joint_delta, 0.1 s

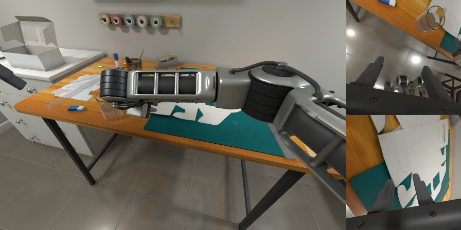R joints 90 -4 -93 78 -136 99 9, 545 46 829, 69 -27 -67, 64 -20 74, 36. L joints 70 70 -31 101 -82 107 29, 425 354 959, 29 -29 -91, -8 -96 28, 72. Torso joints 229. Base. Head -2 39. Camera 125 -3 1113, 78 -3 -63, -4 -100 0

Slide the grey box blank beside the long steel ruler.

R476501478485482472509500 L500500501500501500499500
